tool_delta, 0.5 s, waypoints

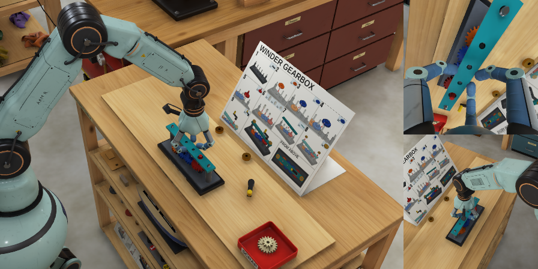R -3 1137 1133, 0 100 3, 84 -2 54, 29, tips 0 -33 134, 14 8 129, -14 9 129. Base. Camera 1222, 1 69 72, 100 -2 0

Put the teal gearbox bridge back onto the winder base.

R499500506502499500485t500502499i500499500m500498499 B500500500
